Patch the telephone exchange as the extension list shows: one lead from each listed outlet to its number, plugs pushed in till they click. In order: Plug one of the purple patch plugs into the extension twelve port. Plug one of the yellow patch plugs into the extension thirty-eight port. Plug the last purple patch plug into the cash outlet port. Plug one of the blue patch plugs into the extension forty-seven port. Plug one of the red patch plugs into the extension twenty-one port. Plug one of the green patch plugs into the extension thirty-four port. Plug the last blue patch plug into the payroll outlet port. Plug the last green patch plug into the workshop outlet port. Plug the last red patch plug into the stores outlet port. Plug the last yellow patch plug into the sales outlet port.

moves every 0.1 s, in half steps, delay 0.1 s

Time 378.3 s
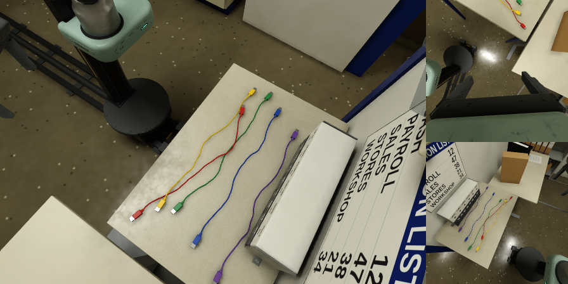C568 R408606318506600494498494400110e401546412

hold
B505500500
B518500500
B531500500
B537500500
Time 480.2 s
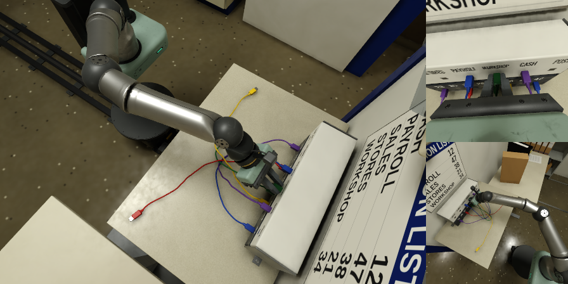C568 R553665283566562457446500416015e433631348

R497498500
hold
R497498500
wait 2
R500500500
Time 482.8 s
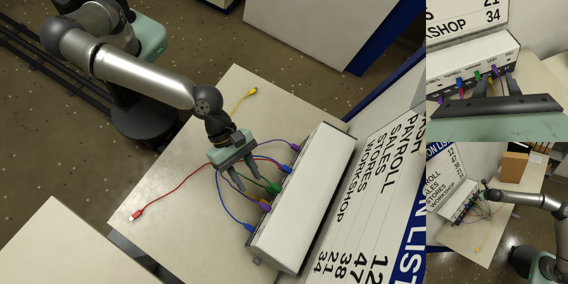C568 R529648282547560436420500441039e419608357

R427510484502536501500
R426518485500536500503
R426520485500536500500
R425520484499536502500
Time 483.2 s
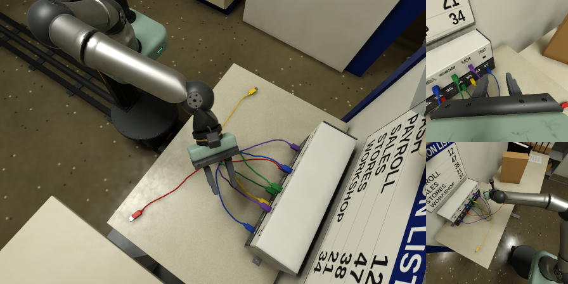C568 R512650278528560425406500465039e415602361

R425522484499536502500
R425522484500536500500e492498501
R425522487500534500500
R425524487500536500500
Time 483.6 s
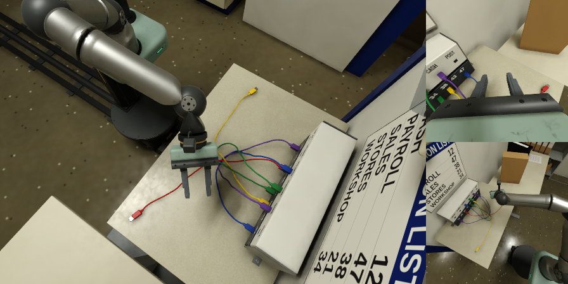C568 R496655275507560420400500492042e413599363

R427524488500536500500
R428526489502536501500
R430528491500536503500
R436534490499536502500
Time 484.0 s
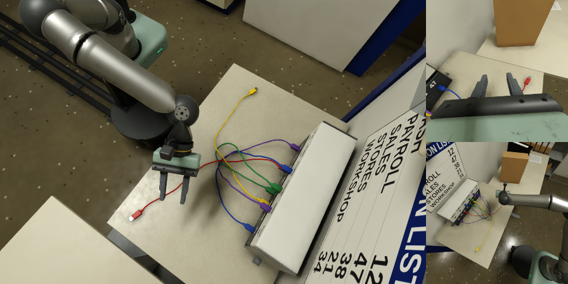C568 R479660273485560421402500519042e413599363

R439542492500536500500
R442548495500536500500e507530478
R445552494499536502500
R450554493499534502500
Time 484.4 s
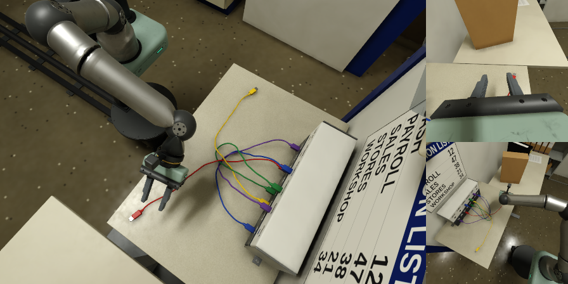C568 R465669271464560428411500545042e414604359

R455550497500532500500
R460546498500530500500
R470538497500524500500
R478528499500518500500
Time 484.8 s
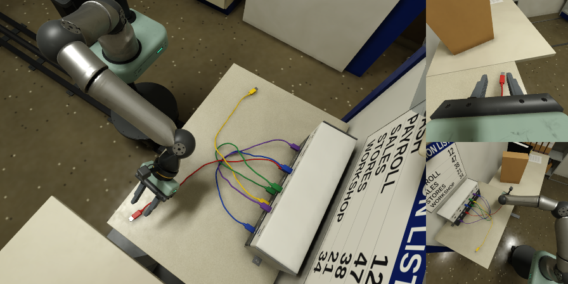C568 R455680270447559439424500566042e417612354

R483518500500512500500
R490510500
R496504499500502500500
R498502499
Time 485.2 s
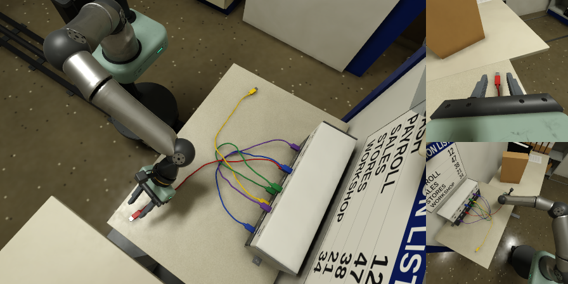C568 R451685270442559444431500572042e418615353

hold
hold
hold
R498506499500502500496
R495514496500502500487
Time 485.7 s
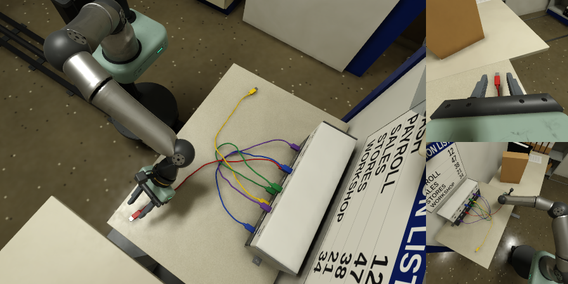C568 R451685270441559445432500573042e418615352

R492526491500504500500
R490534490499506502496
R493538490
R495536494500502500500
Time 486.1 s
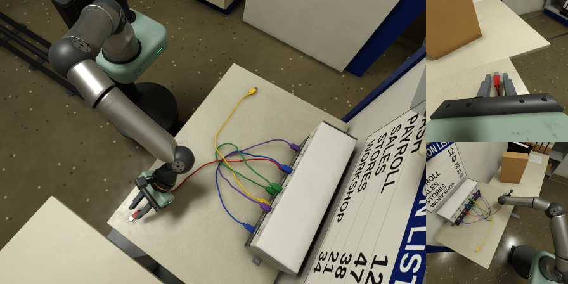C568 R449691268439559447434500575025e420619351

R497524498e497520490
R498514499
R498506499
hold
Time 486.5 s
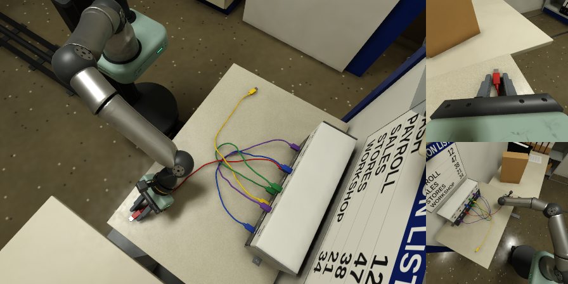C568 R448696267439559447435500576025e420623349

R500502500500500500475
hold
hold
hold
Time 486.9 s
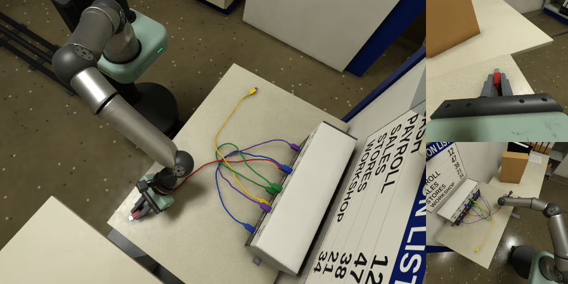C568 R448696267439559447435500576015e420623349

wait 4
R500494500500498500500
R503484500500496500500
R506468502500492500500
R512460504501486498500
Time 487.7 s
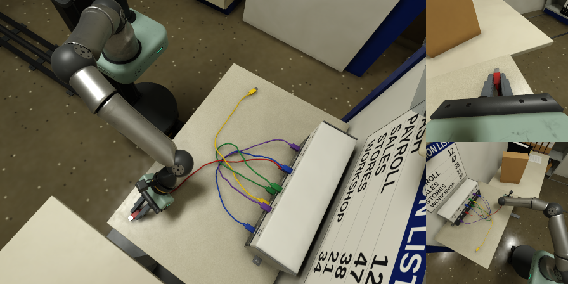C568 R448694267439558446433500575015e419622349

R524454508501480498500
R538456513500476500500
R553464522500472500500
R567472527500468500500
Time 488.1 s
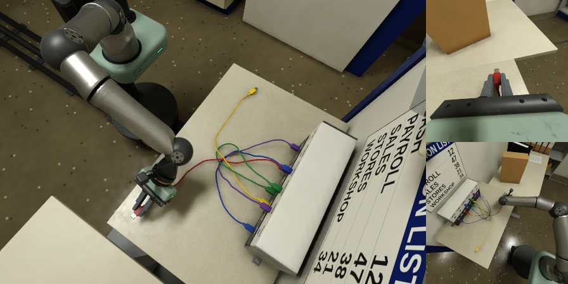C568 R454685269448559438423500564015e417614353

R576476531500464500500
R580478534500464500500e499478514
R580480534500464500500
R578482535500464500500
